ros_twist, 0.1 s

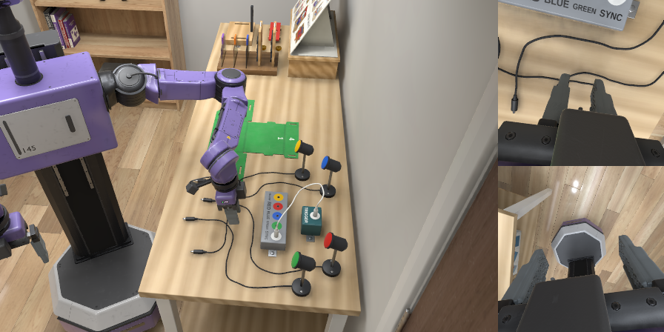R 521 -107 248, 0 0 -100, 0 -100 0, 94. L 467 397 88, 7 13 -99, 88 -48 0, 30. Base. Camera 1169 121 1013, -65 30 -70, 42 91 0

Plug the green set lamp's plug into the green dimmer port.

right_twist: {linear: {x: 0.000, y: 0.000, z: 0.000}, angular: {x: 0.00, y: 0.00, z: 0.00}}
right_gripper: {position: 0.094}
left_twist: {linear: {x: -0.073, y: -0.067, z: -0.003}, angular: {x: -0.67, y: 0.34, z: 0.05}}
left_gripper: {position: 0.030}
cmd_vel: {linear: {x: 0.000, y: 0.000}, angular: {z: 0.00}}
